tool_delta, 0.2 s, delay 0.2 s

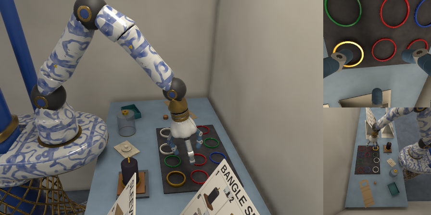R 88 554 638, 21 98 -4, 90 -21 -37, 78, tips 0 -47 147, 41 23 147, -40 23 146. Base. Camera 673, -1 50 87, 100 2 0

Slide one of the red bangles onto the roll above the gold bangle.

R502531558523495501501t500500500i500500500m499501500 B500500500
